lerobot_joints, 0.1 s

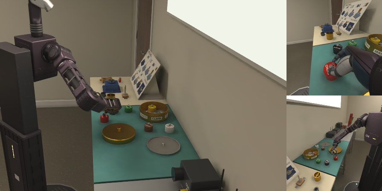R joints -29 61 -3 106 109 -35 -21, 314 -242 57, -15 63 -76, 97 23 0, 13, tips 13 22 105, 12 57 106, 6 37 62, -8 34 55, -18 32 50. Torso joints 820. Base. Camera -813 -1425 883, 72 57 -40, 64 -77 5
{"j1.pos": -29.4, "j2.pos": 60.5, "j3.pos": -3.2, "j4.pos": 106.3, "j5.pos": 109.4, "j6.pos": -35.0, "j7.pos": -21.3, "grip.pos": 16, "thumb_x.pos": 12.6, "thumb_y.pos": 21.7, "thumb_z.pos": 104.7, "index_x.pos": 12.5, "index_y.pos": 57.5, "index_z.pos": 106.0, "middle_x.pos": 5.6, "middle_y.pos": 36.5, "middle_z.pos": 61.9, "ring_x.pos": -8.0, "ring_y.pos": 33.8, "ring_z.pos": 55.4, "little_x.pos": -18.3, "little_y.pos": 32.4, "little_z.pos": 49.7, "t1.pos": 820.0, "forward.pos": 0.0, "left.pos": 0.0, "turn_left.pos": 0.0}

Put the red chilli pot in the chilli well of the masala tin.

{"j1.pos": -28.1, "j2.pos": 59.3, "j3.pos": -4.8, "j4.pos": 105.2, "j5.pos": 108.4, "j6.pos": -34.9, "j7.pos": -21.8, "grip.pos": 16, "thumb_x.pos": 12.5, "thumb_y.pos": 21.8, "thumb_z.pos": 104.7, "index_x.pos": 12.3, "index_y.pos": 57.9, "index_z.pos": 106.0, "middle_x.pos": 5.6, "middle_y.pos": 36.6, "middle_z.pos": 62.0, "ring_x.pos": -8.1, "ring_y.pos": 33.8, "ring_z.pos": 55.5, "little_x.pos": -18.2, "little_y.pos": 32.3, "little_z.pos": 49.6, "t1.pos": 820.0, "forward.pos": -0.1, "left.pos": 0.1, "turn_left.pos": 0.0}
